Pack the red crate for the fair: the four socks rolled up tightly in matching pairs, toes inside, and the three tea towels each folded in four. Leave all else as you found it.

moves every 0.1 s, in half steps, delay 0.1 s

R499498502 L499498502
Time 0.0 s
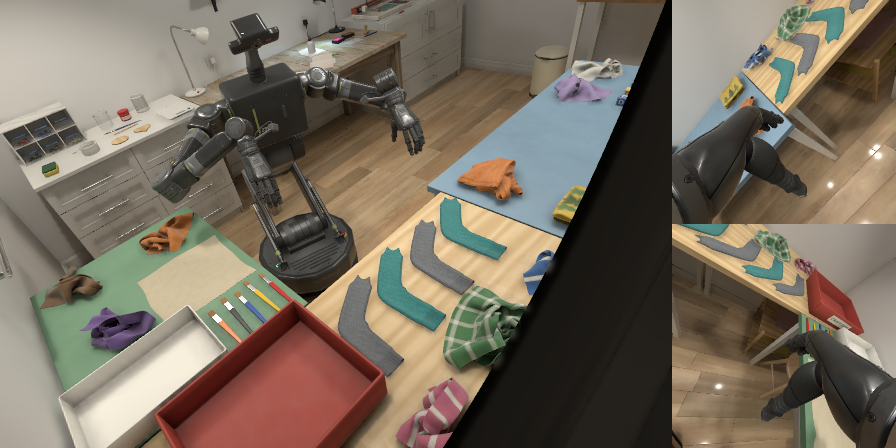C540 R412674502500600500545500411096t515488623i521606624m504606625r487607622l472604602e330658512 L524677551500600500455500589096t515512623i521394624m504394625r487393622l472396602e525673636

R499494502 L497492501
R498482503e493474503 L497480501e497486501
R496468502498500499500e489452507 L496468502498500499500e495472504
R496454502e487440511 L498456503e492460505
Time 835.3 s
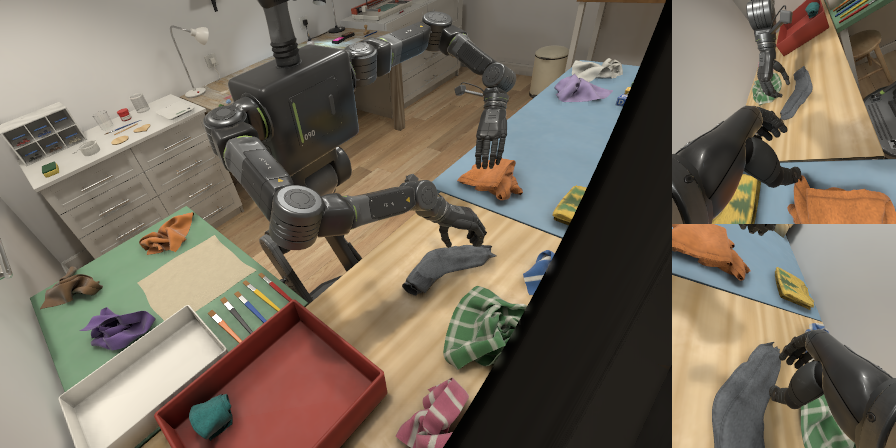C540 R547685434506600500599494515044t515517624i521576625m504576625r487576621l472578609e457613389 L575664493497600494539507592060t515491624i521416625m504416625r487415622l472413609e558598585

R518498509499508497500
hold
hold
R497498501
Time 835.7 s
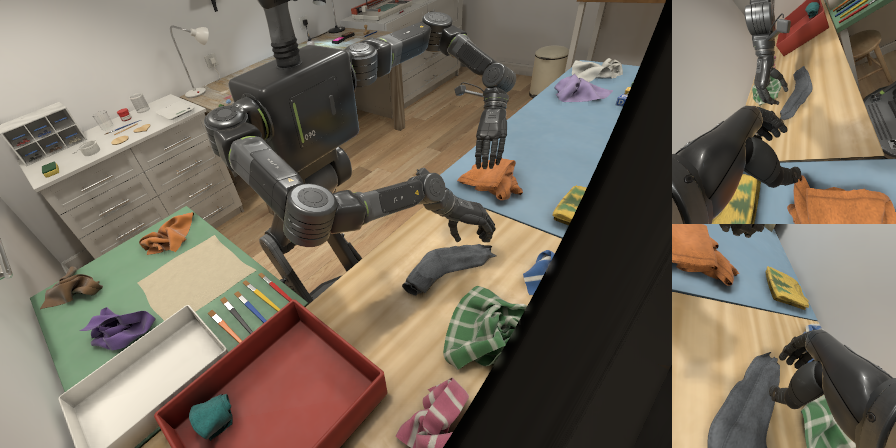C540 R552685437507600500599493509044t515517624i521576625m504576625r487576621l472578609e461616392 L575664493497600494539507592060t515491624i521416625m504416625r487415622l472413609e558598585

R497500501t500502500i500498500m500498500r500499500l500499500
R498506499t500506500m500499500
R498516496500502500500t500502500m500498500
R497526493
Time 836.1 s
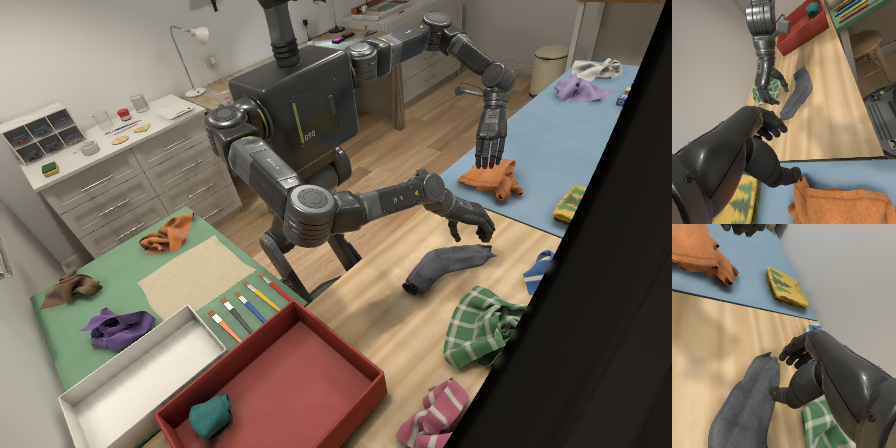C540 R552686437507600500599493509041t515519624i521575625m504575625r487576622l472578609e461617393 L575664493497600493539507592060t515491624i521416625m504416625r487415622l472413609e558598585

R497534493500504500500
R499540495500504500500
R500542496500504500500
R502540497
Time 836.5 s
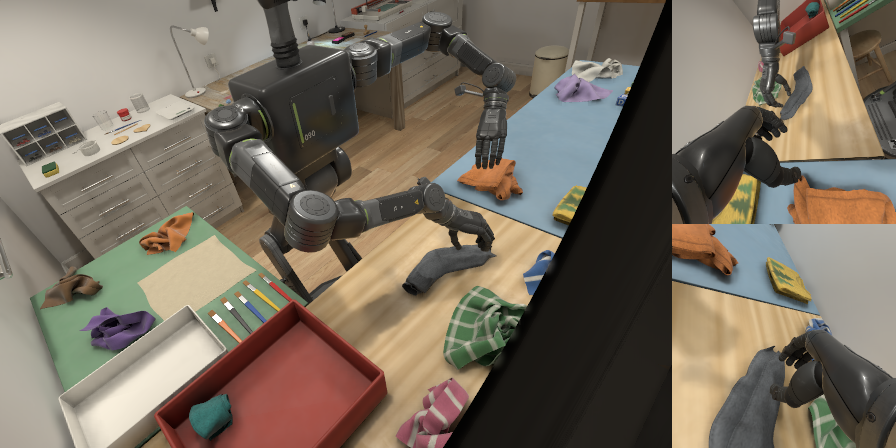C540 R552693436507600500600493506039t515520624i521574625m504574625r487575622l472577609e460622394 L575664493497600494539507592060t515491624i521416625m504416625r487415622l472413609e558598585

R500534500e506518513
R500526500e505512510
R500518500501500498500t500502500i500498500m500498500r500497500l500498500e502510508
R500510500t501507499i500496500r500493500l500493500
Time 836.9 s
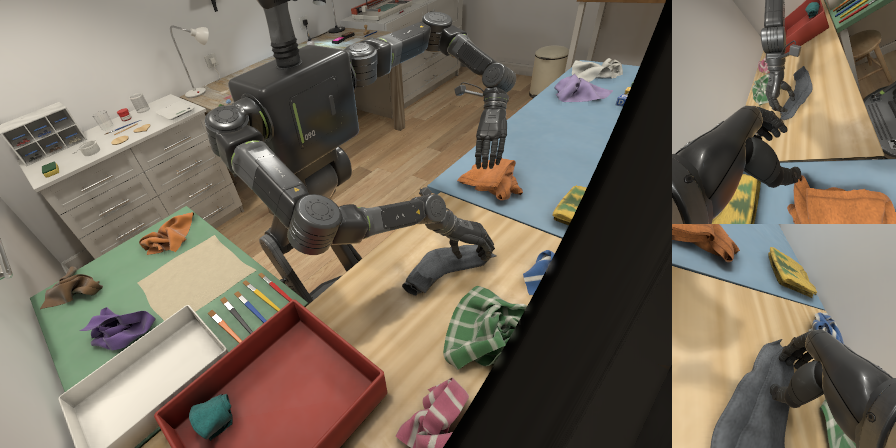C540 R553701435507600500600494505039t515520624i521574625m504574625r487575622l472577609e461626397 L575664493497600494539507592060t515491624i521416625m504416625r487415622l472413609e558598585

R498506499500500496500t502515497i500493498m500497499
Rt502521495i500490498m500495499r500495500
R497504498501500494500t502517496i500491498m500495499r500497500l501497500
R497502498501500494500t501511497i500493499m500495499r500497500l501497500
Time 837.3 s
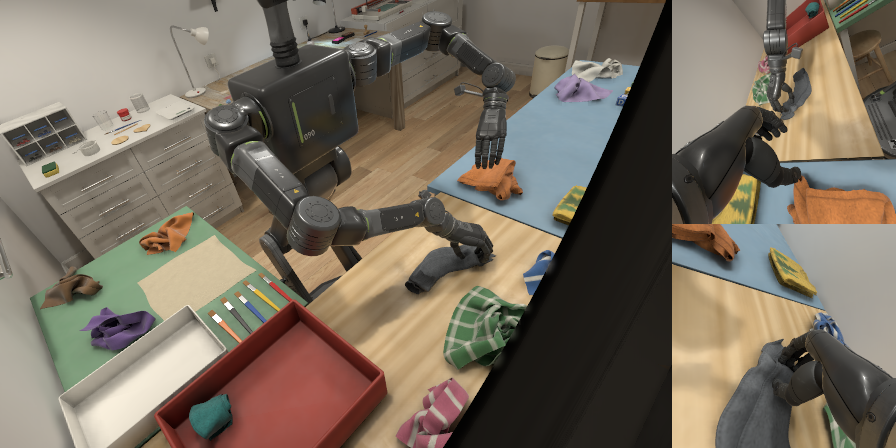C540 R553702436508600500600492505022t516532622i521567624m504571624r487569622l472571609e461627397 L575664493497600493539507592060t515491624i521416625m504416625r487415622l472413609e558598585

R496500500500500493500t500506499i500495499m500495499r500496500l500496500
Ri499496500r500496500l500496500
R497500501500500496500t500504499i499495499m500496500r500496500l500496500
R498500499500500496500t500505499m500497500r500497500l500496500
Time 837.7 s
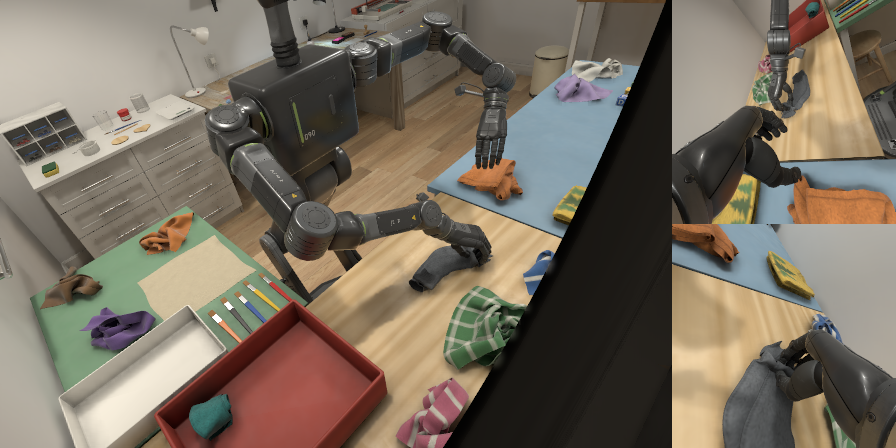C540 R553703435512599500599488505007t516541620i521561623m504565623r487564622l472567609e458630396 L575664493497600494539507592060t515491624i521416625m504416625r487415622l472413609e558598585

R498500499500500496500t500506499i500494499m500497500r500497500
R498500499500500496500m500497500l500497500
R497500498501500494500t501506498i500493499m500497500r500498500
R496502500501500494500t501508498i500492498m500496500r500497500l500497500
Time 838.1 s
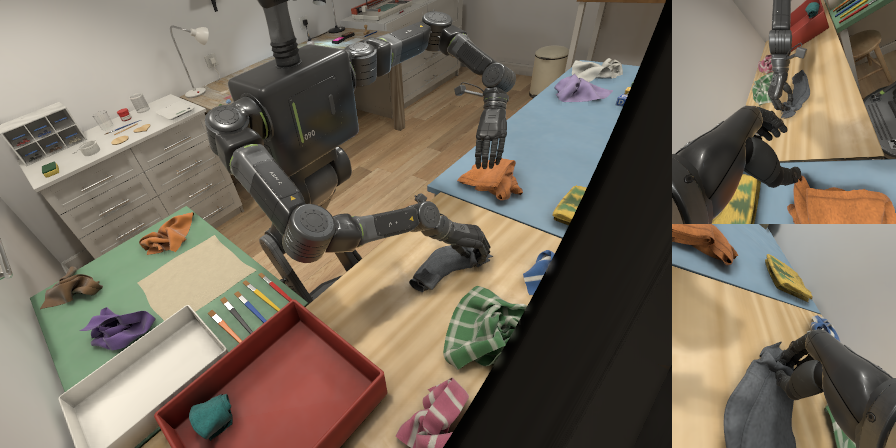C540 R553703435516599501599484505004t516542621i521561624m504562624r487561622l472563609e457631396 L575664493497600493539507592060t515491624i521416625m504416625r487415622l472413609e558598585

R496502500500500496500t501508497m500496499
R498502499i500492497m500496499r500497500l500498500
Rt501509497i500491497m500495499l500498500
hold
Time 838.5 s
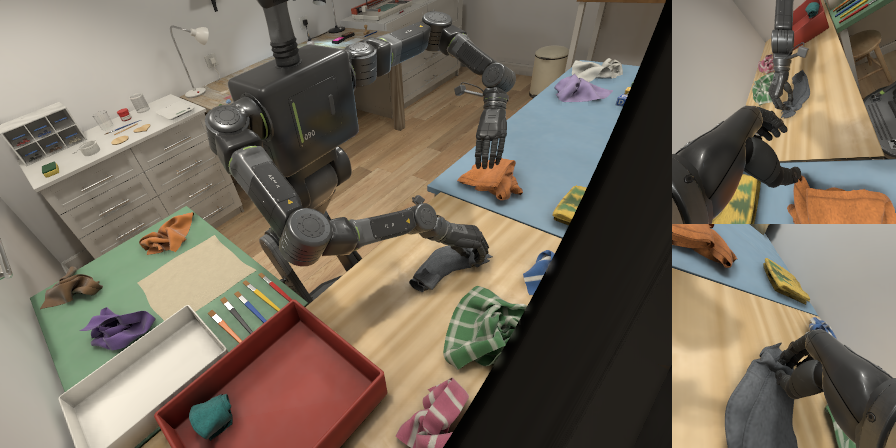C540 R553703435519598501598481505003t516542621i521560625m504561624r487557622l472560609e455633396 L575664493497600493539507592060t515491624i521416625m504416625r487415622l472413609e558598585

Rr500499500
Rt501510496i499490497r500499500l500499500
hold
Rr500499500
Rm501495498
Rl500499500
Rr500499500
Ri500489497
hold
R498502499
R496496500t500511496m500495498
R494490499r500499500
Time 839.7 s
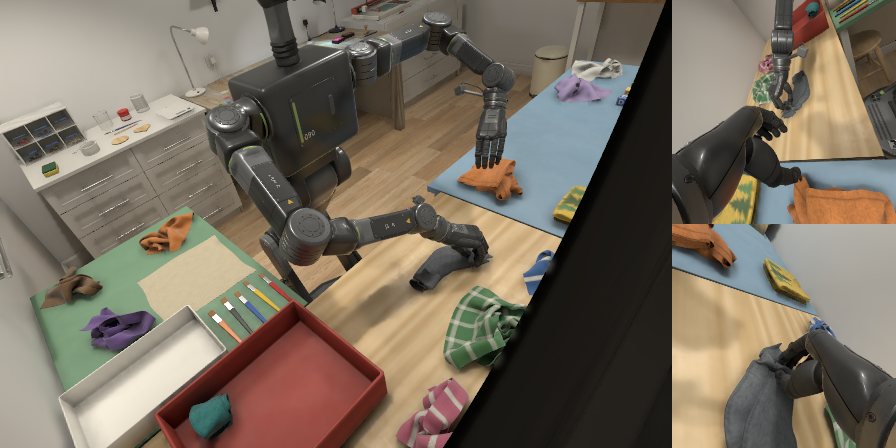C540 R553702435519598501598481505002t517542621i522560625m504559625r487555622l472557609e455633396 L575664493497600493539507592060t515491624i521416625m504416625r487415622l472413609e558598585

R492480498i499489496m500495498l500499500
R490472497m500495498
R488468497t501512495
R487468499
